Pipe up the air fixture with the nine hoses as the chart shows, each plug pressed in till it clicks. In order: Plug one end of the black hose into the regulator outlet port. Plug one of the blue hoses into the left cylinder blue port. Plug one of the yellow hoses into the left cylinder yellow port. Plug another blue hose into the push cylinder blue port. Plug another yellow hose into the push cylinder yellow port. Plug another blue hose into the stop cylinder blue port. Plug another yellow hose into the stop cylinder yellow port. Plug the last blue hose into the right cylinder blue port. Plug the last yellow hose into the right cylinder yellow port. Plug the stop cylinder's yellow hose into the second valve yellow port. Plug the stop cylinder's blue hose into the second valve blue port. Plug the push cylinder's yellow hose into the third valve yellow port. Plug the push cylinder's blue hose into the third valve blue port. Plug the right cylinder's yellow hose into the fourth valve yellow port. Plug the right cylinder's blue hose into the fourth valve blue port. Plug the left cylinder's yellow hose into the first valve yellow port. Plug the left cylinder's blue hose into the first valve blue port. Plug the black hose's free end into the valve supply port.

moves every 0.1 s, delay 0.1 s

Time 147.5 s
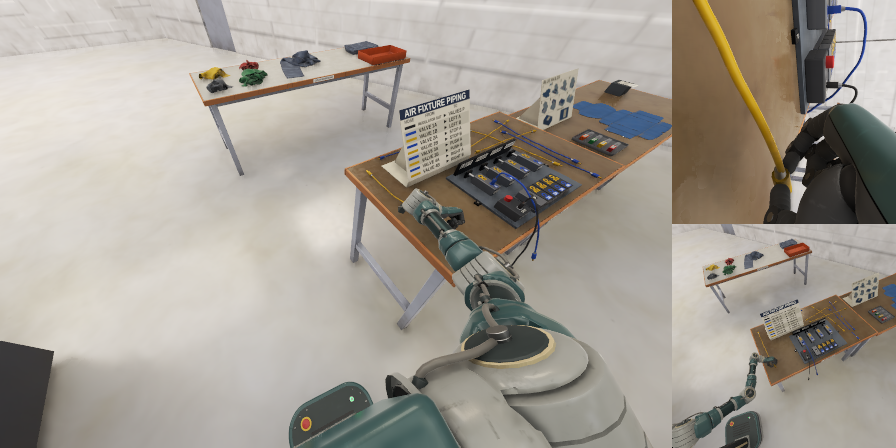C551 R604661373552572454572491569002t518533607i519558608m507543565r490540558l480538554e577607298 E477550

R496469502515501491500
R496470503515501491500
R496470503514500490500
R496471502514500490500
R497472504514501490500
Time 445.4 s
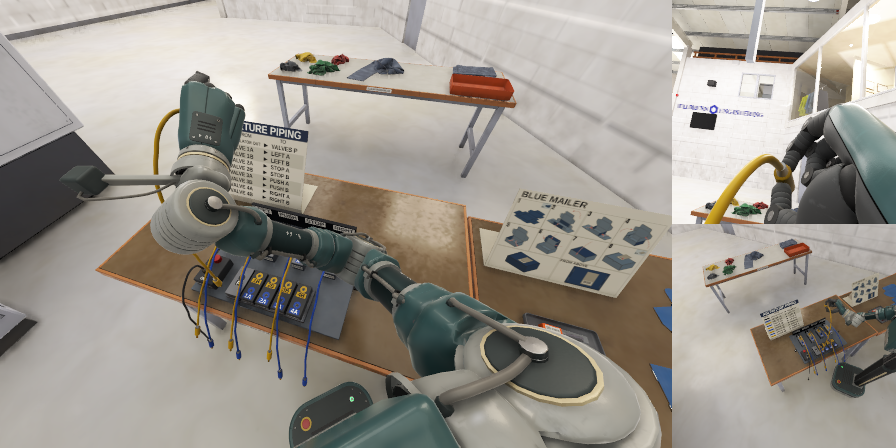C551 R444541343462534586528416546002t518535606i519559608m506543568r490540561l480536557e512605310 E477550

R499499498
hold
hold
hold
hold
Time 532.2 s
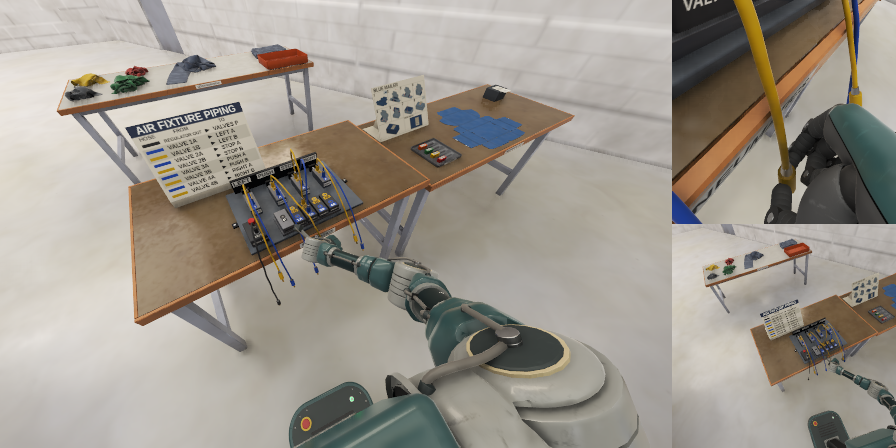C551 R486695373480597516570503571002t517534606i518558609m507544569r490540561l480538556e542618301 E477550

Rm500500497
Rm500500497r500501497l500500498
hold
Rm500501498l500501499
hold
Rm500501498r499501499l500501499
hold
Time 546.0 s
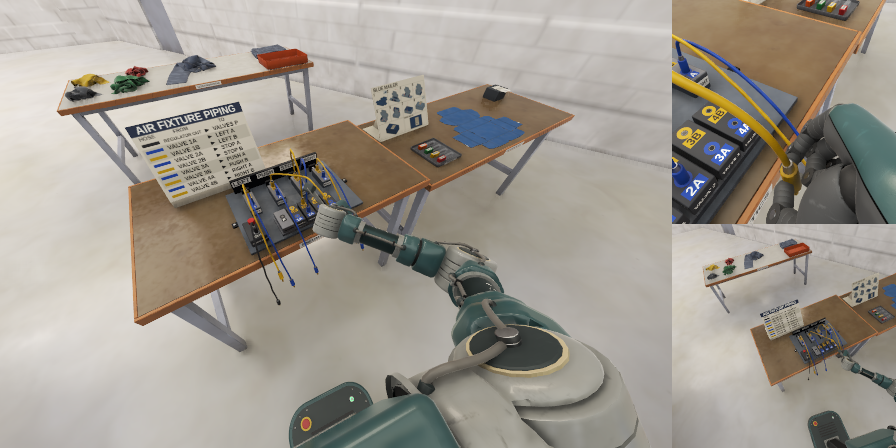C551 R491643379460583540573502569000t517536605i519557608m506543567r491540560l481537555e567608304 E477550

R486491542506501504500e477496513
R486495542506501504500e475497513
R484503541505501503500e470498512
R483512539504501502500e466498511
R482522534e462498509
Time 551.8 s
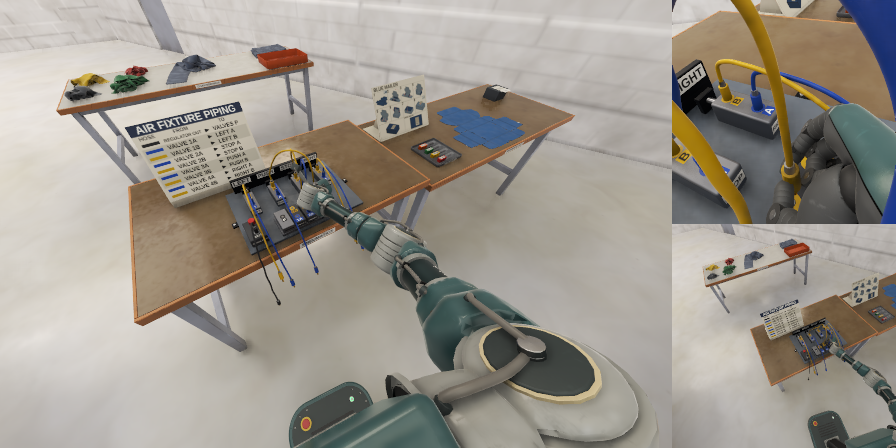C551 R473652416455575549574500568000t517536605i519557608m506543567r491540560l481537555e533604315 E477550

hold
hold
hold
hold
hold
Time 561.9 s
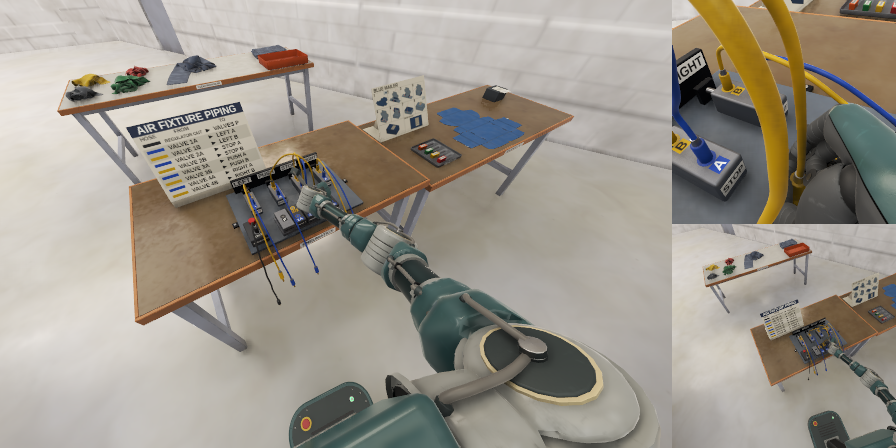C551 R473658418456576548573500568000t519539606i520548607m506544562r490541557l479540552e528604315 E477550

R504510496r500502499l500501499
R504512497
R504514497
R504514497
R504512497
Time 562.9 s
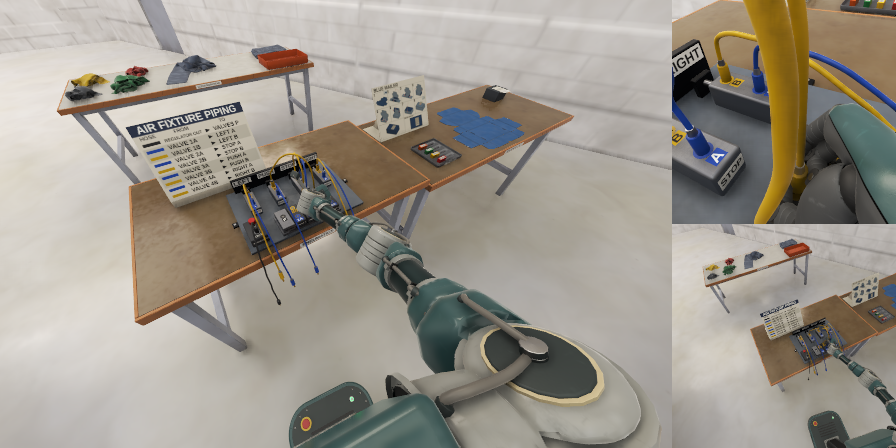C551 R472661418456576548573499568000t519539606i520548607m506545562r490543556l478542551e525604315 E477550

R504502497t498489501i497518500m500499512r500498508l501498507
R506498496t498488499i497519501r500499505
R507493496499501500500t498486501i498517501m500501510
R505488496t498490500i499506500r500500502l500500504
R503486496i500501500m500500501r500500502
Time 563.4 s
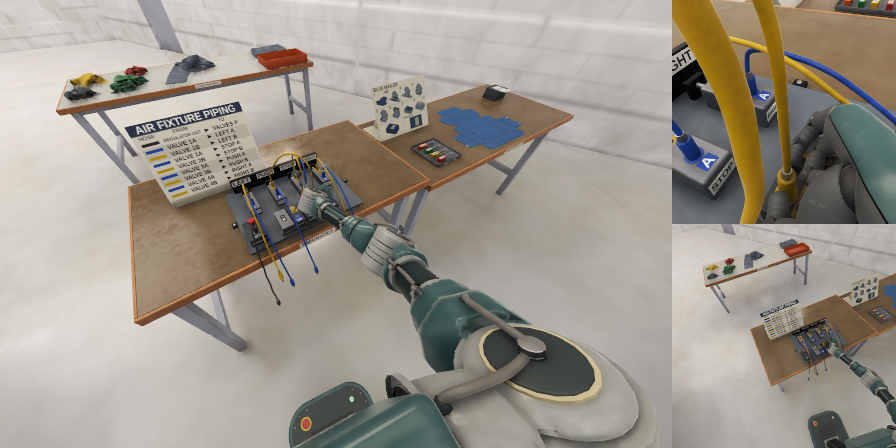C551 R474659417457577547574500567016t517526606i517570608m506544575r490541563l479539558e528605314 E477550

R502491496500500500500t500501500i500498500r500500502l500500502
Rm500500499r500500502
hold
Rt500502500
Rt500501500
hold
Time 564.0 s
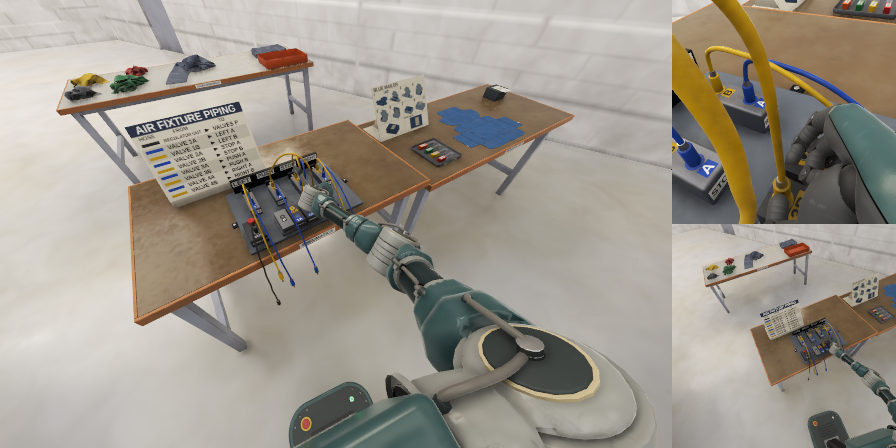C551 R475656416457577547574500567015t517526607i517568608m506544574r490541566l479539560e531605314 E477550

R498498499t501504500i501495500
R497497500
R496496500501499500500t501504500i501495500
Rt500500499i500495500
Rt499497500i500495500
Ri500495500
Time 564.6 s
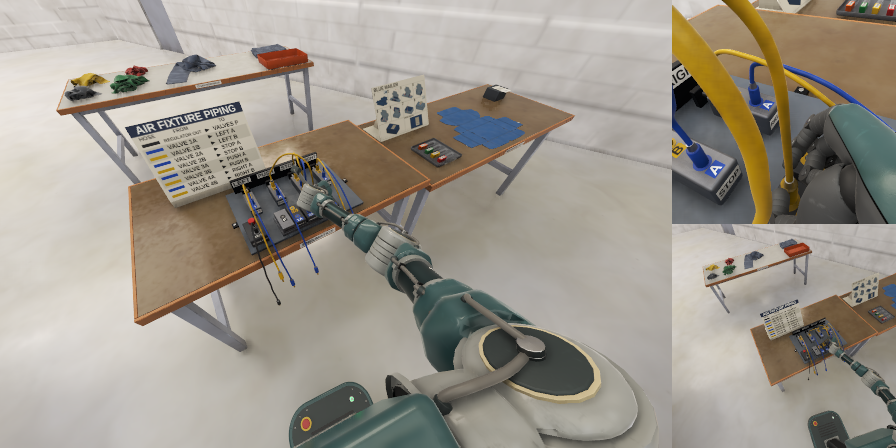C551 R474655417457577547574500568008t518529606i518562608m506544574r490541566l479539560e530604314 E477550

Rt500498500i501495500
Ri500495500
Ri500495500
Ri501495499
Rt500507498i501495496m500500499r500500499l500500499
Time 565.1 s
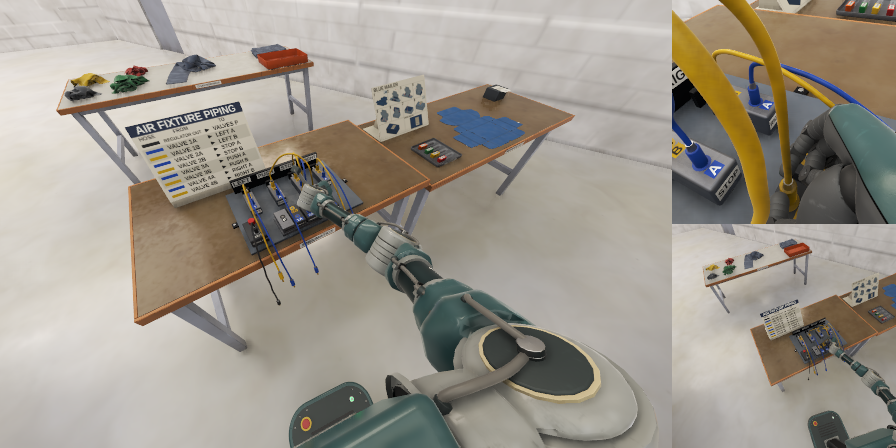C551 R474655417457577547574500568008t517526606i519555608m506544574r490541566l479539560e530605314 E477550

Rt502516494i503488491m500500497r500500497l500500497
Rt502518492i503486489l501500497
Rt501511495i503488492m500500497r500500497
R501501498t500512495i502488493m500500497r500500497l501501497
Rt501514494i503487493m500500497
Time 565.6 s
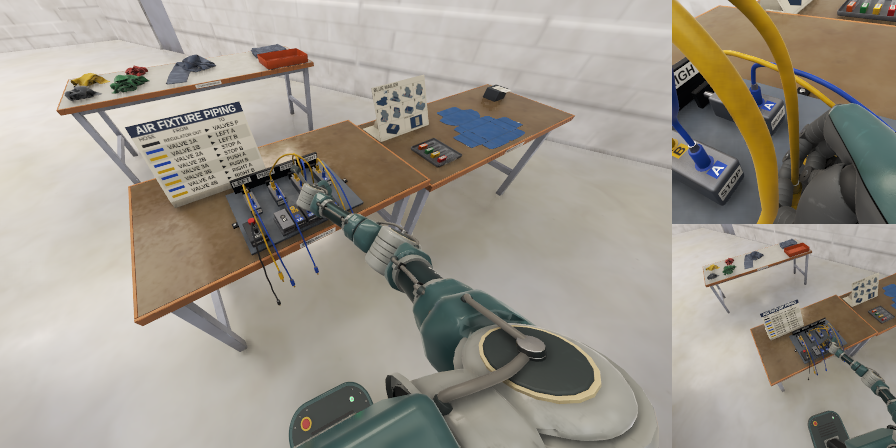C551 R473655417456577547573500568000t519537603i520548604m506544571r490540563l479539557e530604314 E477550

R501502498t501518491i504484489m500500497r500500497l500500498
R501506499t502522487i505481485m500500497r500500497l500500498
R501509498t502523485i505481483m500500497l500500498
R501512498i505481482m500500497r500501497l500501498
R501515498t502523484m500500497l500501498
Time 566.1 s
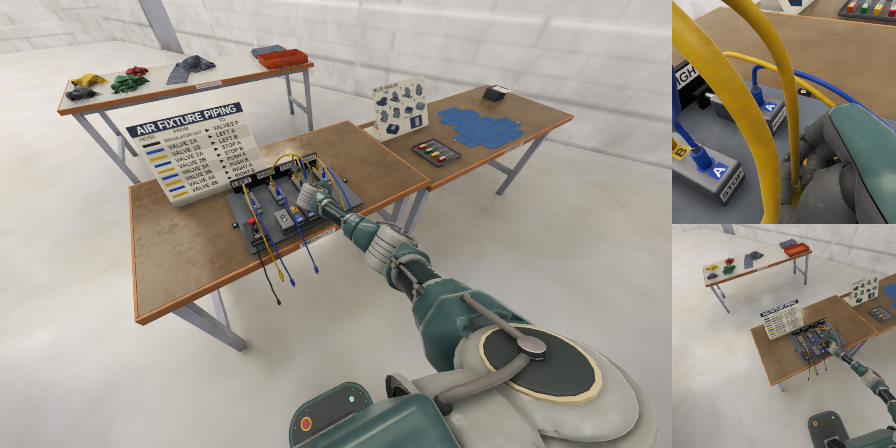C551 R473655418456576548573500568000t519538605i520546606m507544566r490540559l479540553e529604315 E477550

R502517497m500501498
R503513497r500501499l500501499
R503509496i505480481
R503511496t502522485i504484485r499502499
R503513497
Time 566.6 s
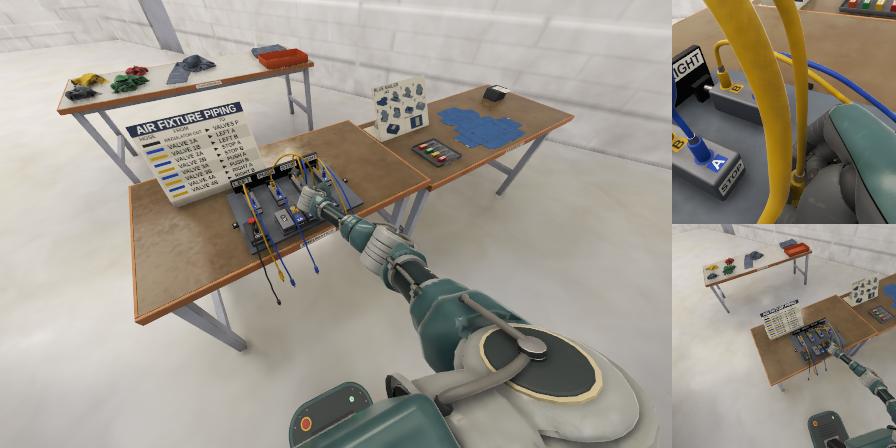C551 R473658418456576547573500568000t519538605i520547606m507545562r490542556l478542551e527604314 E477550

R503515497
R504514497t502521486i504485486
R504511496r500500501
hold
Rm500500502
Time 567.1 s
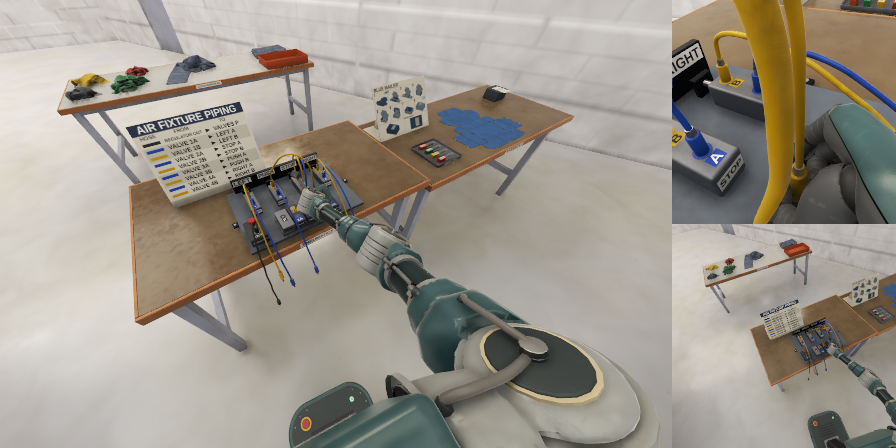C551 R472661419456576547573500568000t519538606i520547606m507545562r490543556l478542551e525604315 E477550

hold
hold
R504506496500501501500t501519488i503487488l500500501
R504502496t500509494i501499495m500499505r500498503l500500503
R504501497t498494500i498514500m500498509r500497506l501498507
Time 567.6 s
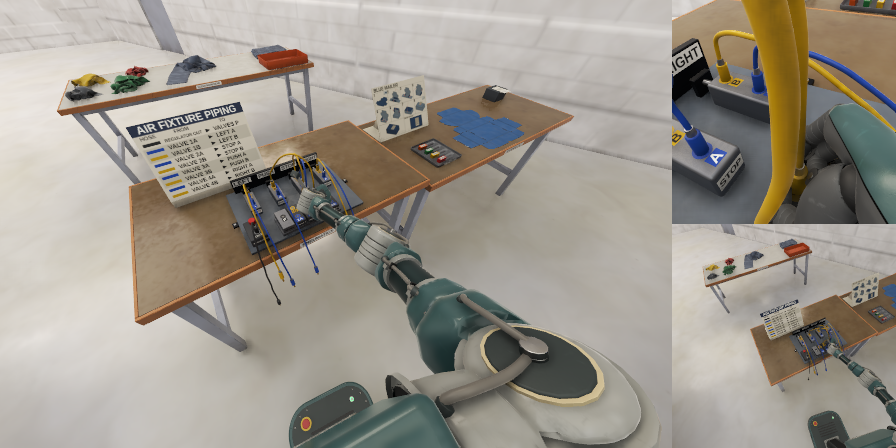C551 R472661418457577547573500568000t519538606i520547606m506545562r490543557l478542551e524604315 E477550

R505501497t498489501i497520501m500499508r500497506l500498504
R507497497t497486502i496519501r500499506l500499503
R506491496t498488503m500500504r500501503l500499503
R505487496500501501500t499493500i500503500m500500505r500500502
R503487495t500499499i500499500m500500503r500500501l500500502
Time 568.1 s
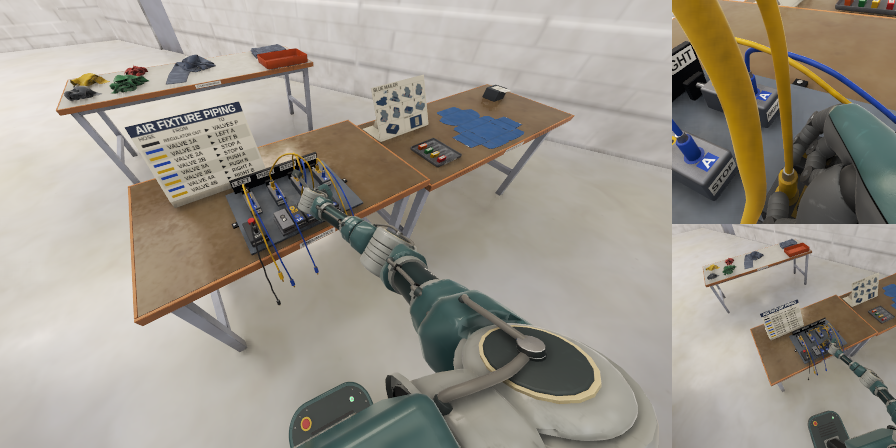C551 R474659417457577547574500567016t517525607i517569607m506544571r490540565l479539557e528605314 E477550

R501491496t500502499l500500501
Rt500503500
Rt500502500
hold
Rt500502500i500498501
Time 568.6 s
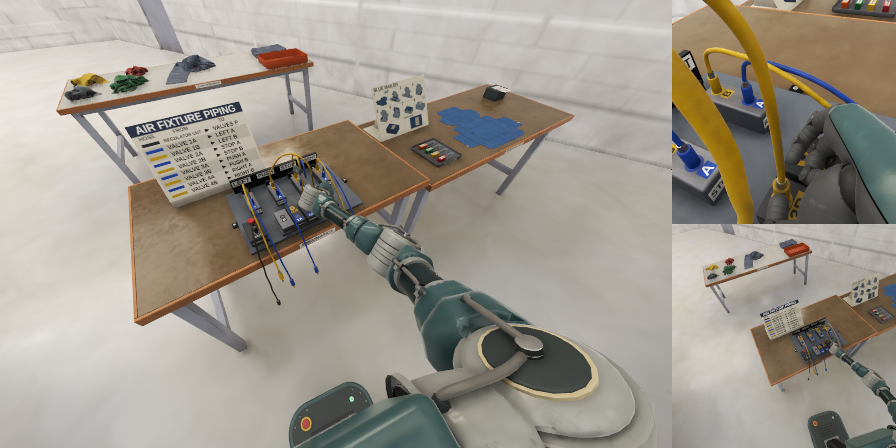C551 R475656416457577547574501567016t517525607i517568607m506544574r490540566l479539559e531606313 E477550

R498498500501499500500t501504500i501495501
R496497501501499499500i501495500
Rt500501500i500494500
R498498499t500497500i501494500
Ri501495500
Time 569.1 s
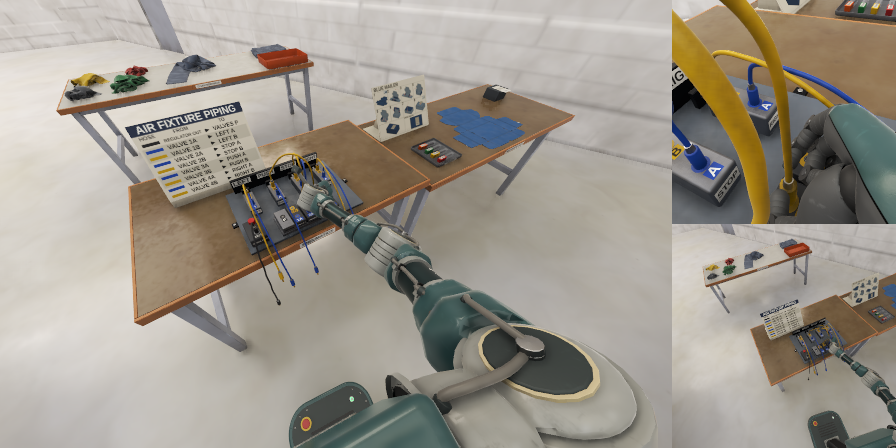C551 R474655417457577548574500567009t517528607i518562608m506544574r490540566l479539559e530605314 E477550

Rt500498500i501494500
Ri500494500
Ri500495500
Rt500503499i500498498
Rt501512496i502491494m500500498r500501498l500501499
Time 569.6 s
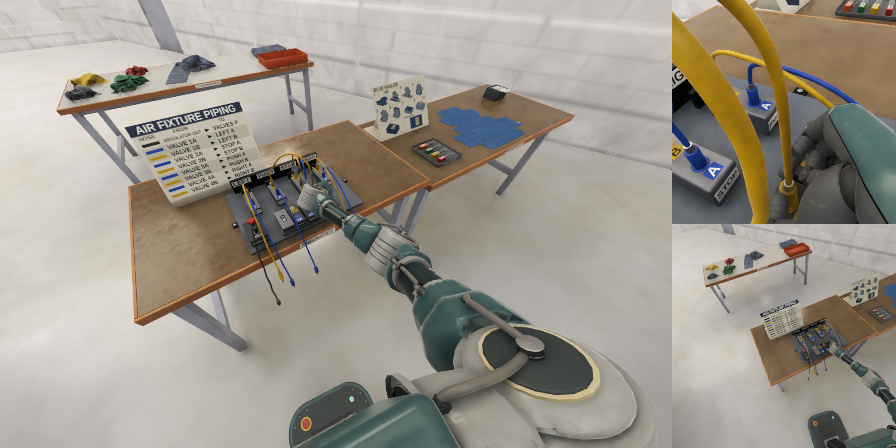C551 R474655417457577548574500567008t517526607i519554608m506544574r490540566l479539559e530605314 E477550

Rt502520491i504484488m500500497r500500497l501500497
Rt502521490i504482487m500500497r500500497l501501497
R501501497500500500500t502518491i504485488m500500497r500500497
Rt502519490i504483488m500500497r500500497l500500498
Rt502520489i504482487m500500497r500500497l500500498
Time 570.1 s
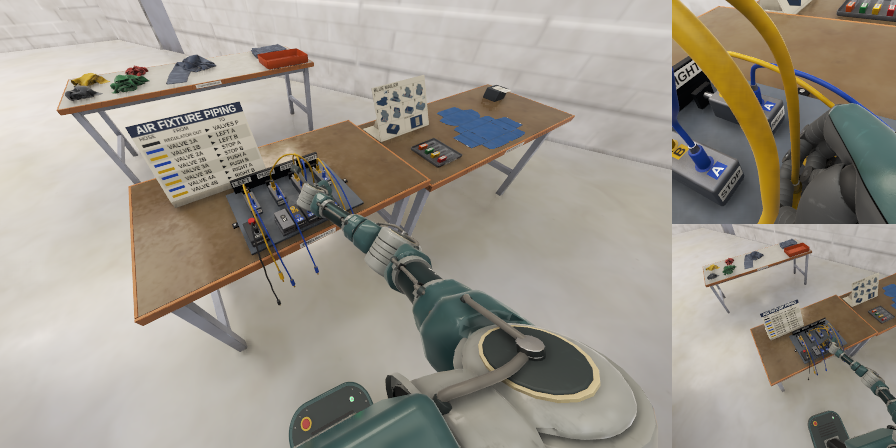C551 R474655417456576548574500568000t519537604i520547604m507544570r490540562l479540556e530605314 E477550

R502505498t502521487i505481485m500500497r500500497l500500498
R502509498t502523485i505480483m500500497r500501497l500501498
R502512498t502523484i505480481m500500497l500501498
R502515498m500500497r500501498l500501498
R502517498r500501498l500501498
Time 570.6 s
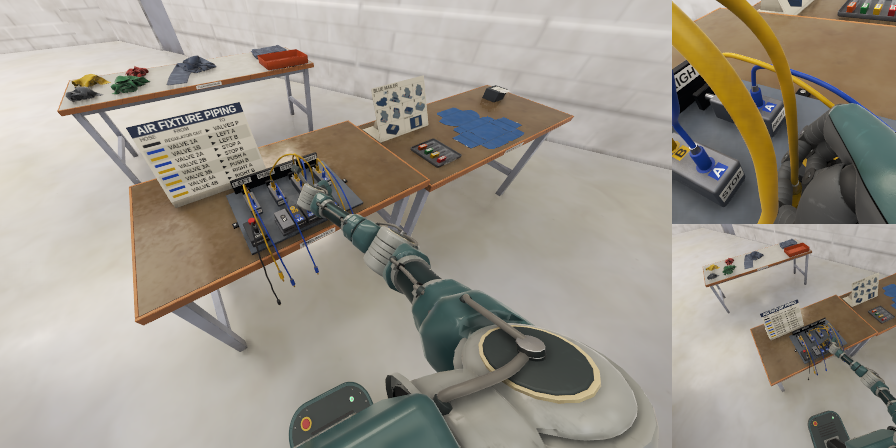C551 R473655418456576548573500568000t519538605i520547606m507544565r490541558l478541553e529605315 E477550

R503518498m500501498
R504518498i505480482r500501499
R504518497r499501499
R504516497
R504518496r500501499
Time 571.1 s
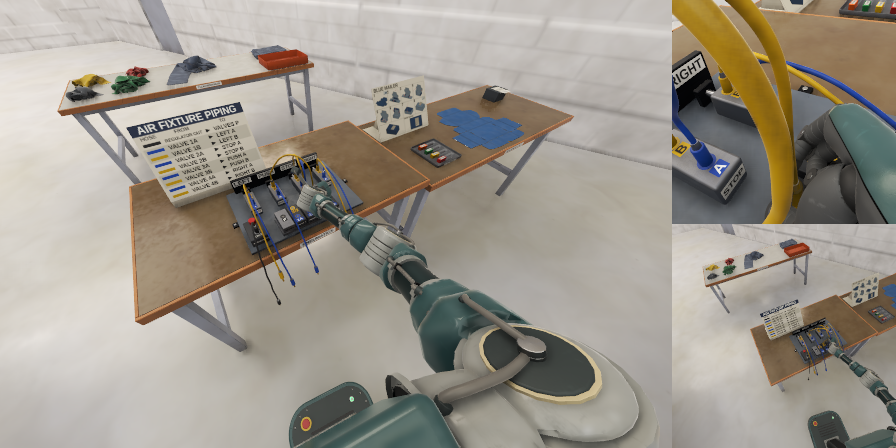C551 R473656419456576548573500568000t519538605i520547606m507545563r490542556l478542551e527604315 E477550

R504519496
Rr500501500
R505520496
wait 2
R505512497t502521487i504483485m500500501r500500501
R505505497t500509495i501497495m500500502r500500503l501498502
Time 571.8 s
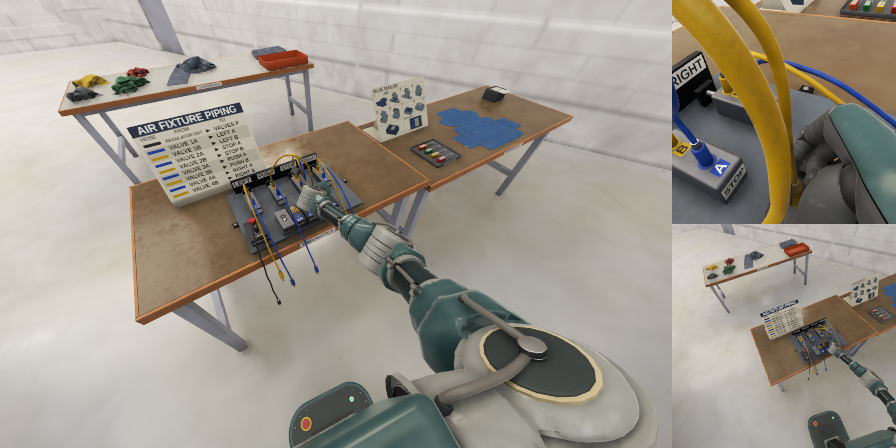C550 R472656419455575548573500568000t519538605i520547606m507545563r490543556l478542551e526604316 E477550

R504504497t498494500i498514501m500500506r500496506l500499505
R504503497t498489503i497521502m500499506r500496506l500498505
Rt497486504i497520503r500498506
R504500495t497487504i499510501m499500503r500501504l500500502
R506496492t498492500i500502500m499499505r500501503l501500502
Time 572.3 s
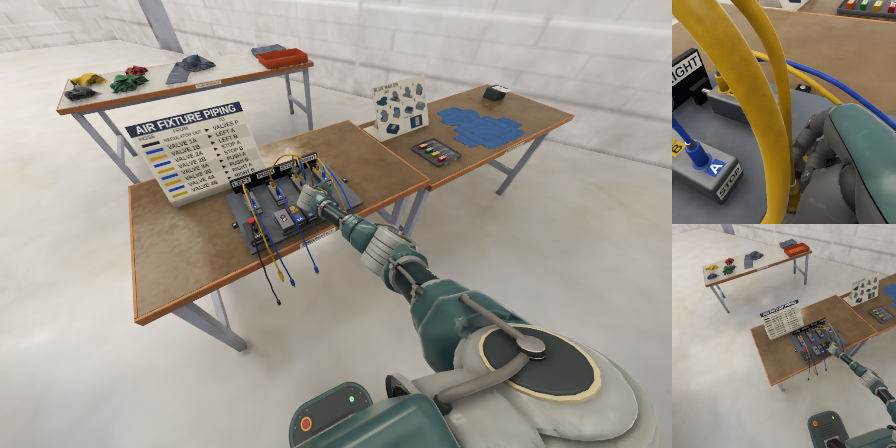C551 R474657418457577547574500568012t518528607i517566608m507544569r490539563l478539556e528605314 E477550

R509492487t500499499
R516485478t500503499l501500502
R522477469
R525475462l500500501e549507488
R524478459e546504487
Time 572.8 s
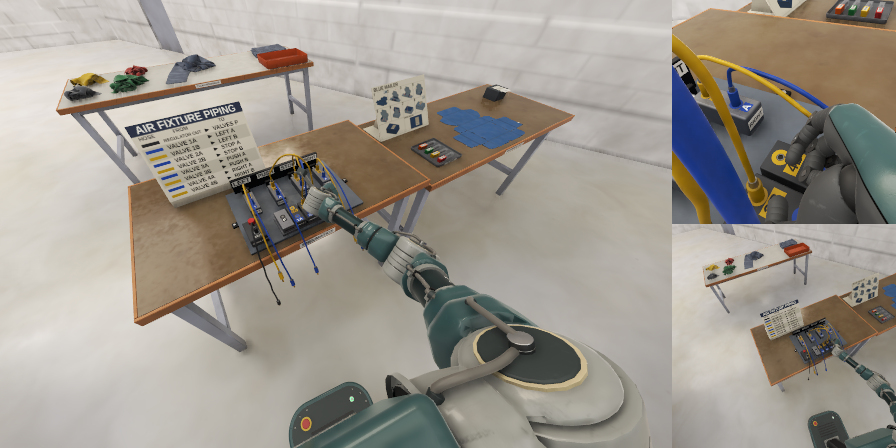C551 R481651408457576548574500567016t517524607i517568608m506543574r490540566l479539559e543610310 E477550

R522482457499500499500e541503485
R521483457e538501484
R519486455498499498500e535499485
R516490454496499497500e530498486
R509499453491498496500e520498489
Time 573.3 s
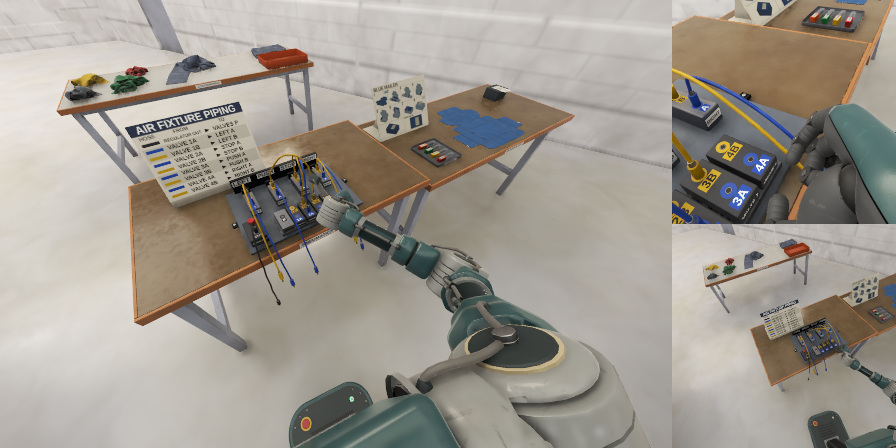C551 R493641386458578547574500567015t517525607i517568608m506543574r490540566l479539559e565611302 E477550

R501507454488497494500e510500493
R494514457486496492500
R491518459484495491500
R490519460484495491500
R490522461485495491500
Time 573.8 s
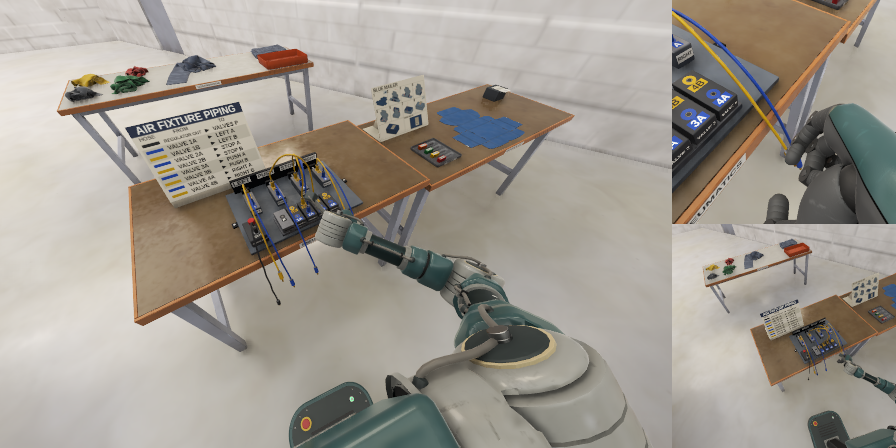C551 R495646362466590526570506571015t517525607i517568608m506543574r490540566l479539559e569612298 E477550

R493530466487496493500e491508497
R496539472490498494500e495508493
R500546482494499497500e498509489
R502549489e499510486
R503550492e499510486
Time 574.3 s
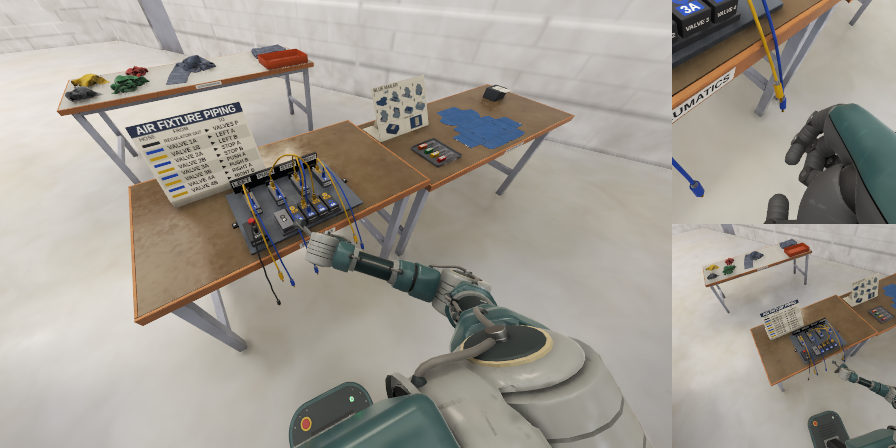C551 R493664345476597505567513573015t517525607i517568608m506543574r490540566l479539559e566617295 E477550

R503550493e497510488
R502551496e493510490
R500550500
R497549505
R494545508
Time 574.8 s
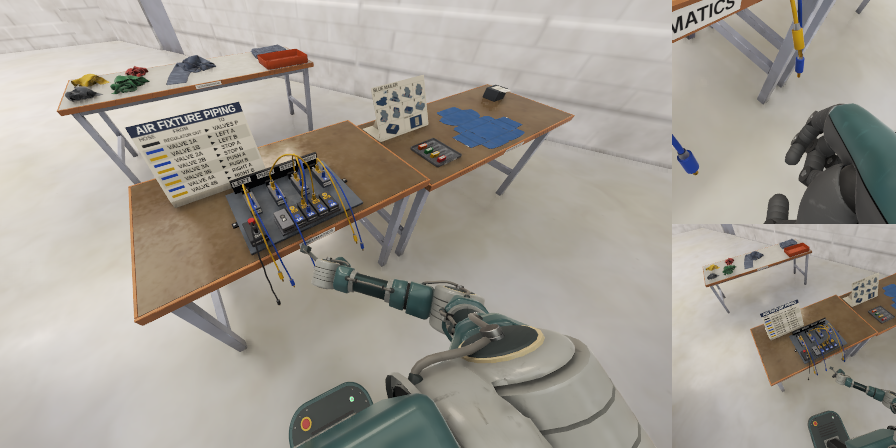C551 R494692344476597505567513573015t517525607i517568608m506543574r490540566l479539559e562623289 E477550

R495527506
R498508502
hold
R501499499500500499500
hold
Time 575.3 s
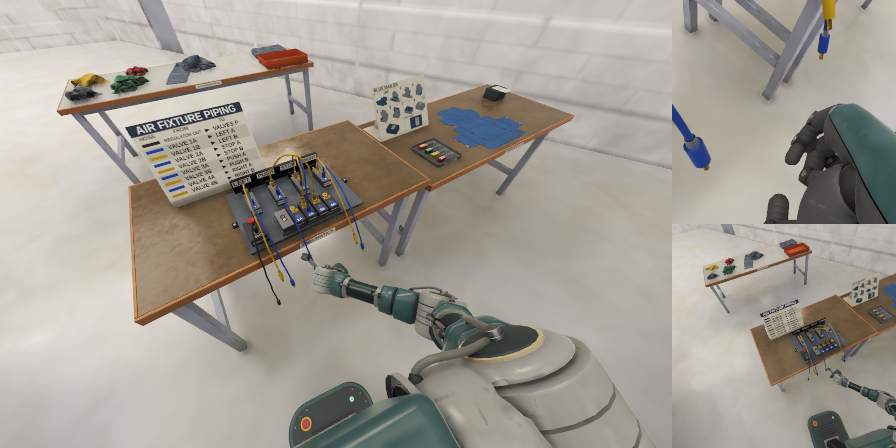C551 R492705346476597505567513573015t517525607i517568608m506543574r490540566l479539559e556625287 E477550

hold
R499499499
hold
R491500505501500501500
R477501517503500502500e477500510
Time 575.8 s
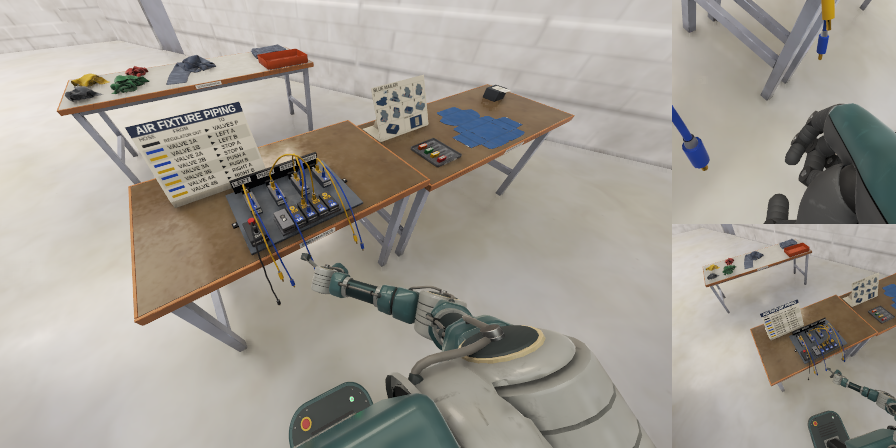C551 R492705346476597505567513573015t517525607i517568608m506543574r490540566l479539559e555625287 E477550

R468503524504499502500e467499513
R469505523503499502500e464498511
R478505515502500501500e473498507
hold
R498499500
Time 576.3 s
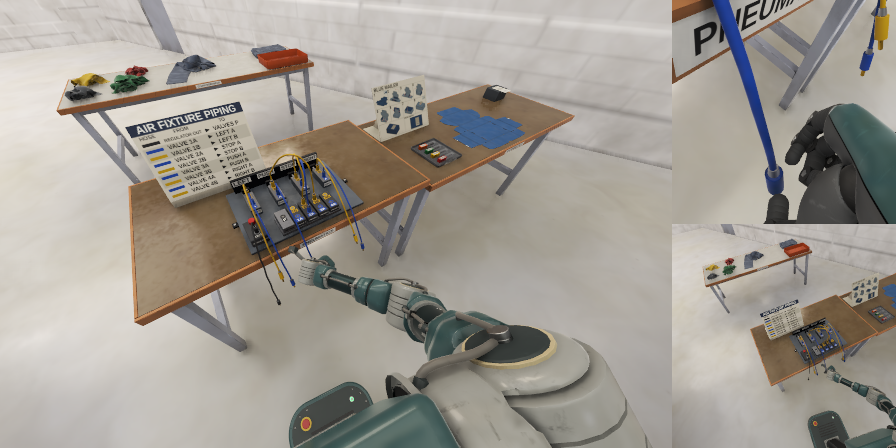C551 R479707357473596509566511574015t517525607i517568608m506543574r490540566l479539559e541625292 E477550

hold
hold
R498501501t501504499i500495500
R496502503
R497502502t501504500i501495500
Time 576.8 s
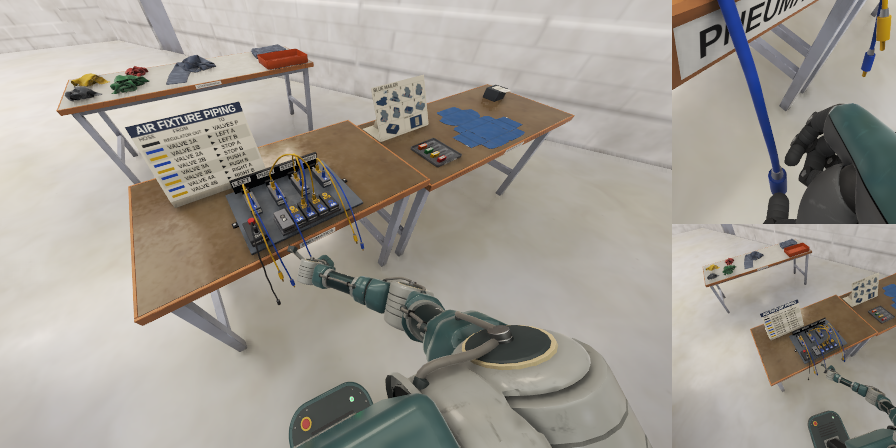C551 R478707357473596509566511574012t517527606i517566608m506543574r490540566l479539559e539625293 E477550

Ri501495500
Rt500502500i501495500
Rt500502500i500495500
Rt500503500i500495500
Rt500504500i500495500
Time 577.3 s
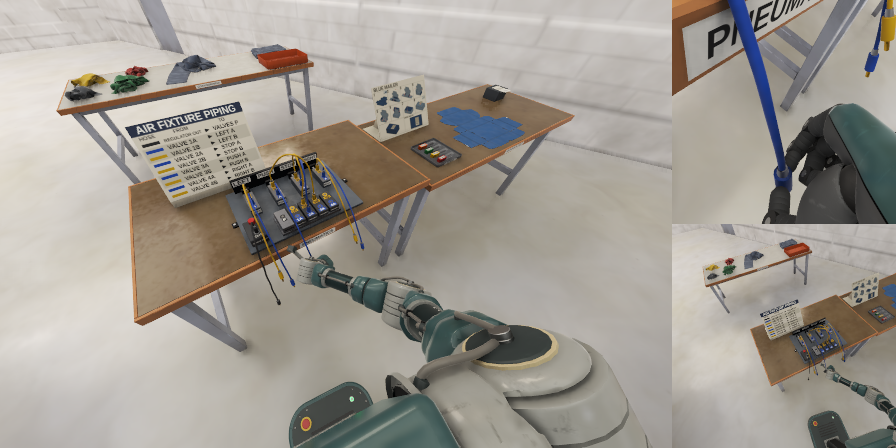C551 R478708358473596509566511574005t518531607i518559608m506543574r490540566l479539559e538625293 E477550

R499499500t500504497i501495497r500500499
Rt501513492i503487491m500500498r500500497l500500498
Rt503522486i505480484m500500497
Rt503523485i505478482m500500497r500500497l501500497
Rt503525484i506476482m500500497r500500497
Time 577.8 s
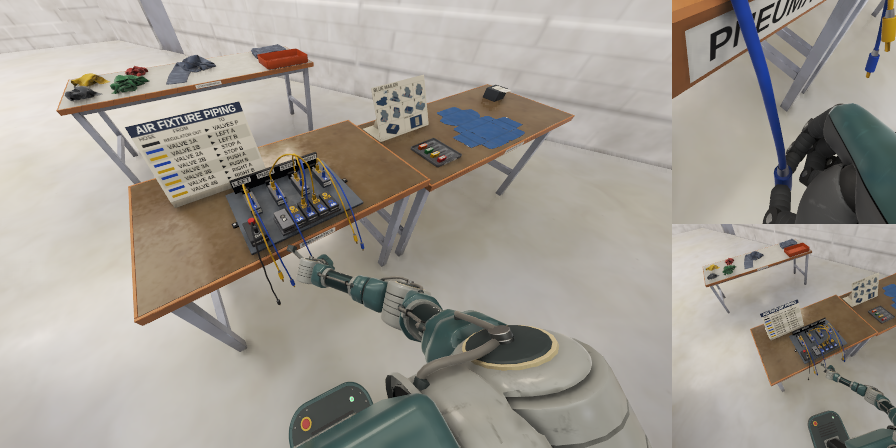C551 R478708358473596509566511574002t518533606i518558608m506543572r490540564l478539557e538625293 E477550

Rm500500497r500500497l501501498
Rm500500497r500500497l501501498
Ri506476481l502497502
Rm500500498l502497502
Rl502497502
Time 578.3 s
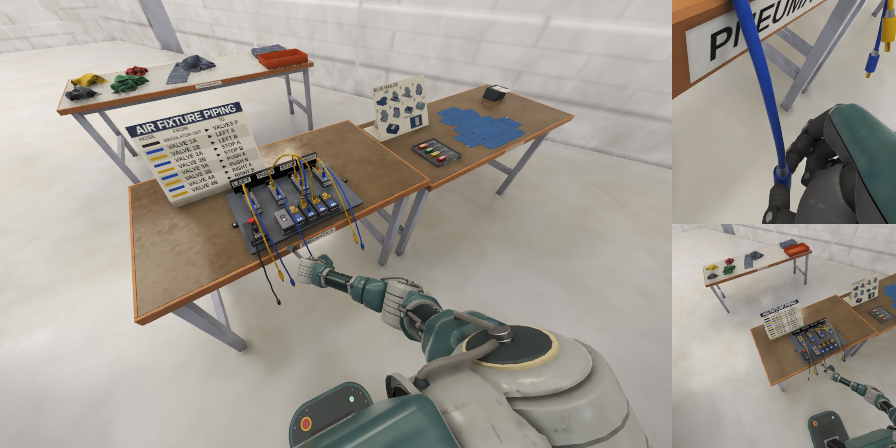C551 R478707358473596509566511574002t519533607i518558609m506543567r490540560l480538556e538625293 E477550

hold
hold
hold
hold
hold
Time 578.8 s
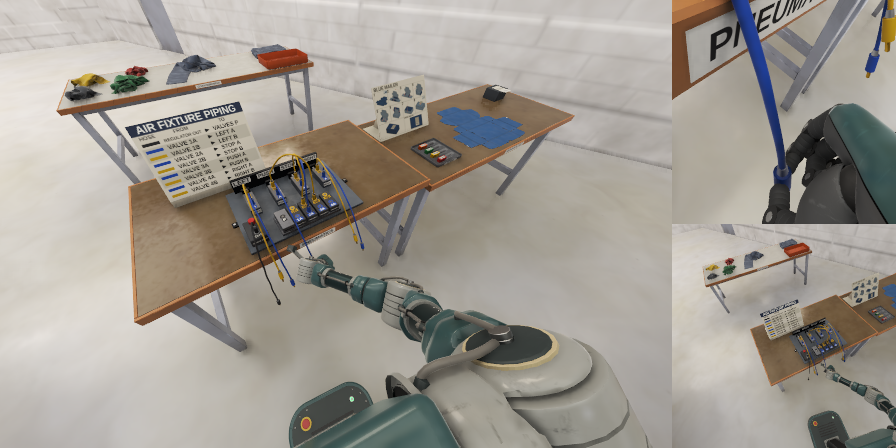C551 R478707358473596509566511574002t519533607i518557609m506543566r490540560l481536557e538625293 E477550

hold
hold
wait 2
R501479497
R502458496
R503450496
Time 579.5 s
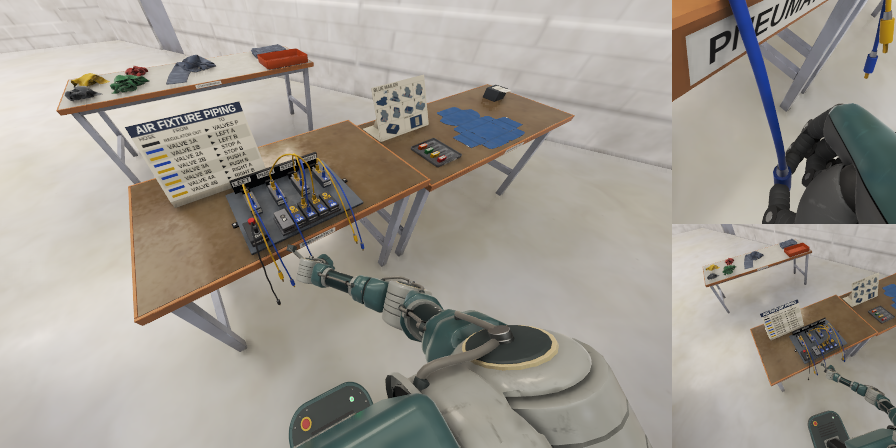C551 R478704358473596509566511574002t519533607i518557608m506543566r490540560l481536557e540625293 E477550

R503451496e521492507
R503451499502501501500e519490509
R504450502504501502500
R507451505505502503500
R509452507506502503500
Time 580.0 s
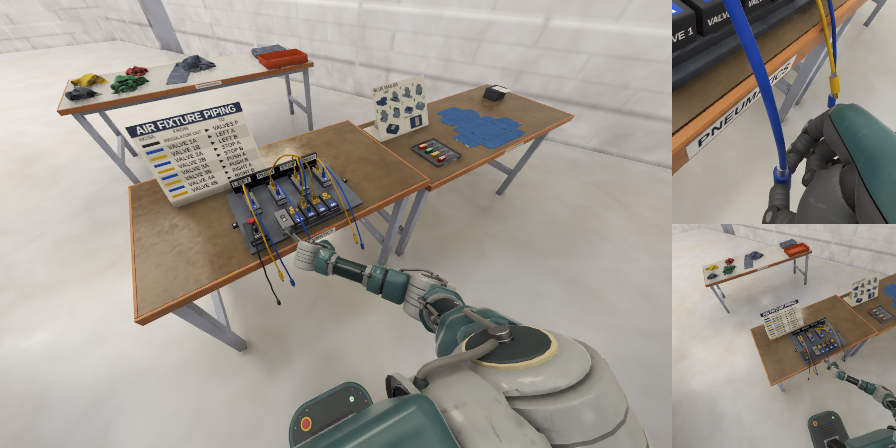C551 R480678357472595513567510574002t519533607i518557609m506543566r490540560l481536557e552621296 E477550

R509453509507503503500e516489508
R509454511507503504500
R509456516507503504500
R509460521508503504500
R508467530508503504500
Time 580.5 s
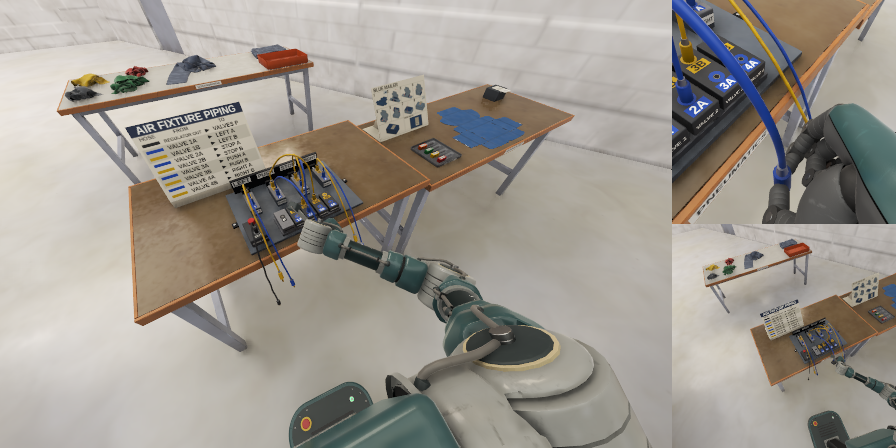C551 R485653364466591526570506571002t519533607i518557609m506543566r490540560l481536557e559616300 E477550

R506475537507502504500e500488513
R504482542507502503500e496488515
R502488544507502503500e491491514
R498499544506502503500e484494512
R493509542504502502500e477496511
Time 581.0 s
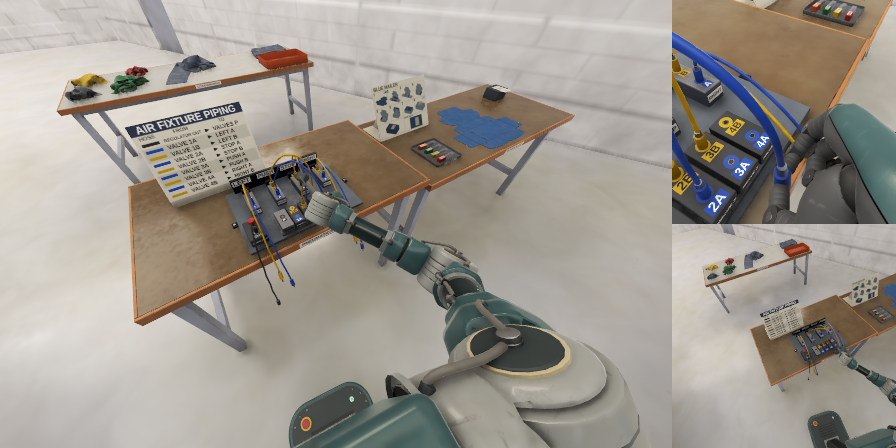C551 R487641385462584538573501569002t519533607i518557609m506543566r490540560l481536557e558610306 E477550

R487521536503501501500e471498510
R485527529
R490519515
R496507503
hold
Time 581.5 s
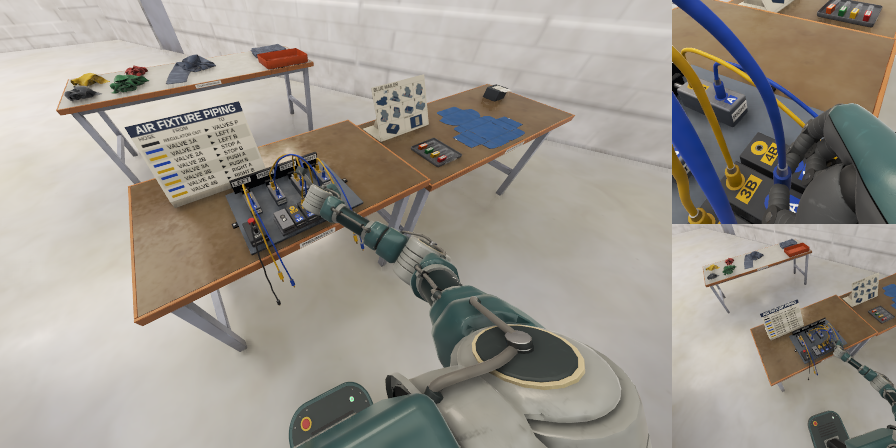C551 R482650403461582542574500568002t519533607i518557609m506543566r490540560l481536557e546609310 E477550

hold
hold
hold
R498500499
hold
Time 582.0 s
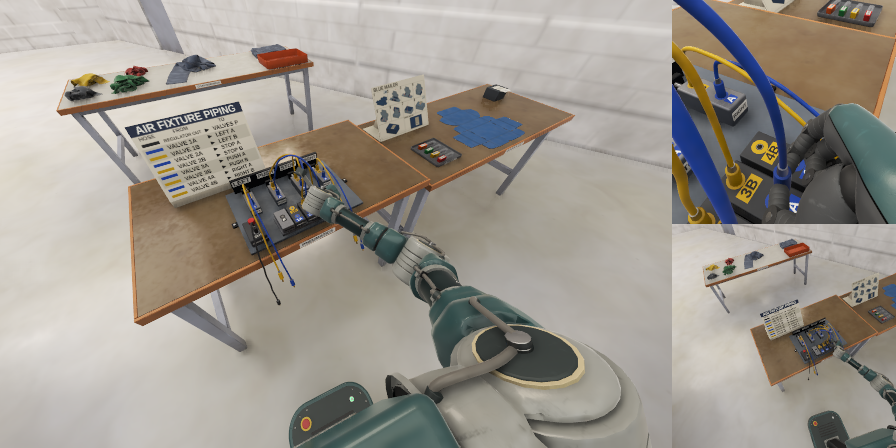C551 R482650403461581543574500568002t519533607i518558609m506543566r490540560l481536557e545609310 E477550

hold
hold
R497509501501500498500
R495518503502500496500
R496514502
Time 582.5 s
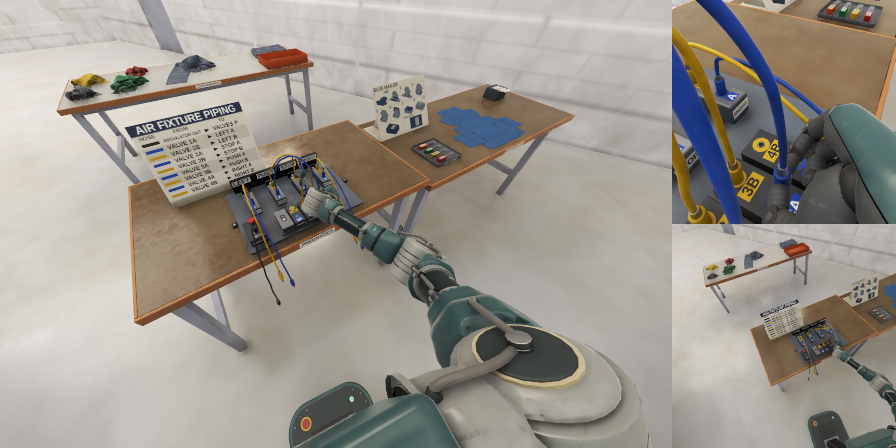C551 R481653404462582543574498568002t519533607i518558609m506543566r490540560l481536557e544609310 E477550

hold
hold
hold
hold
hold
hold
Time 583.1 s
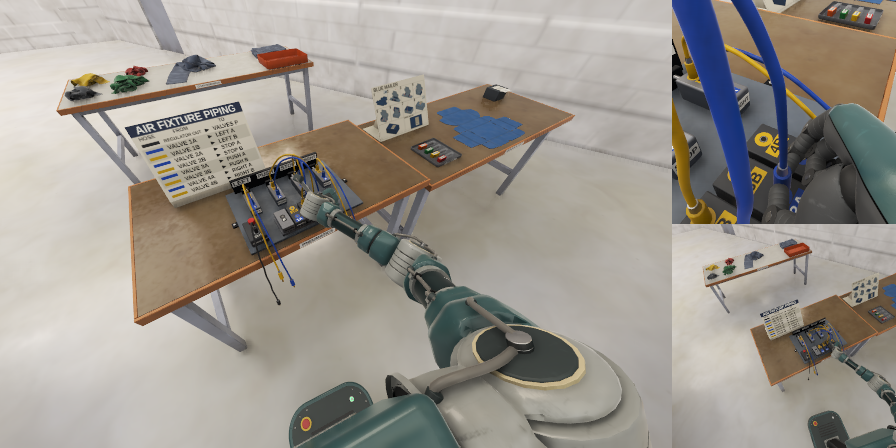C551 R481656405464582544574496568002t519533607i518558609m506543566r490540560l481536557e541610310 E477550

R500499499
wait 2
R500501499
R500504499502500500500
R499506499503500500500
R499506499
R500506499
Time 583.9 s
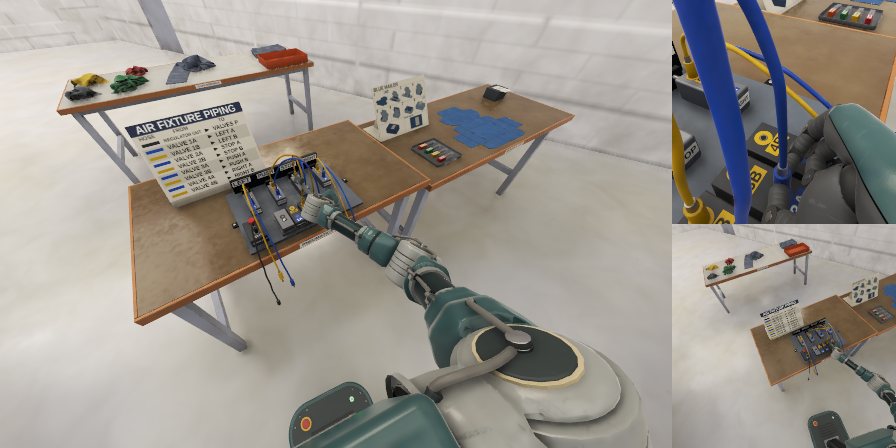C551 R481657405463581546574495568002t519533607i518558609m506543566r490540560l481536557e541611309 E477550

R500506500
R500505500
R500504499
R500505499
hold
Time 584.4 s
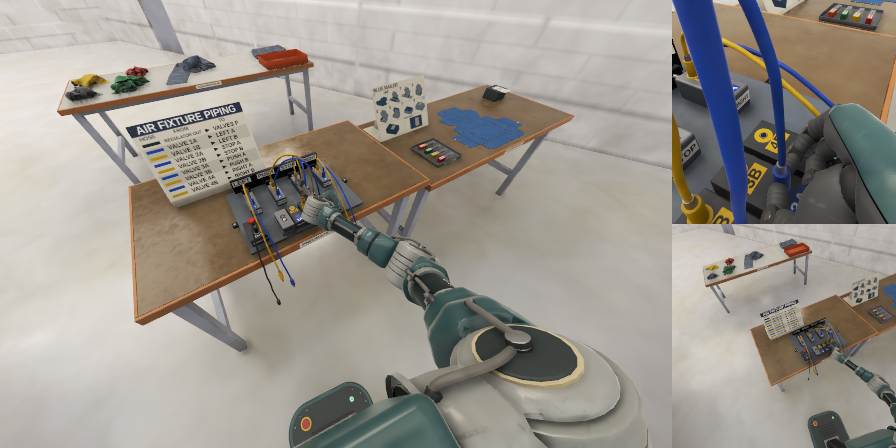C551 R481658406463581546574495568002t520533607i518557609m506543566r490540560l481536557e541611310 E477550

R500503499
R500503499
R500504499
hold
R500505499
hold
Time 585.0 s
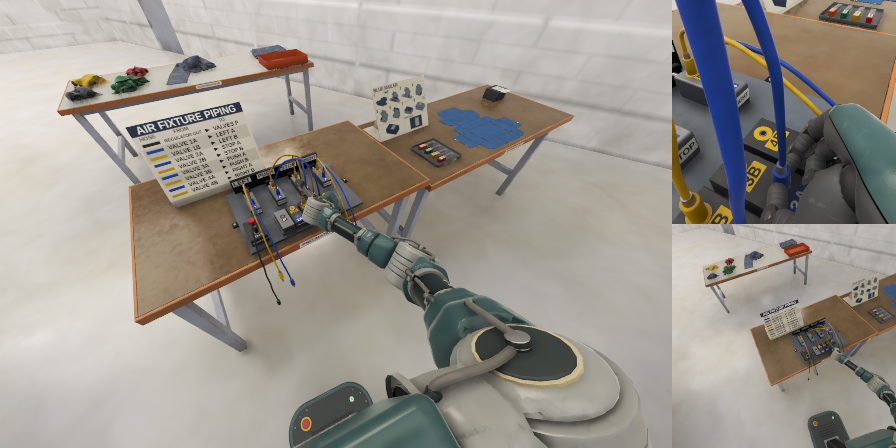C551 R481659406463580547574495568002t520533607i518557609m506543566r490540560l481536557e540611309 E477550

hold
R500506499500500499500
R500509499501500498500
R500511499
R500514499500501498500
R500516499
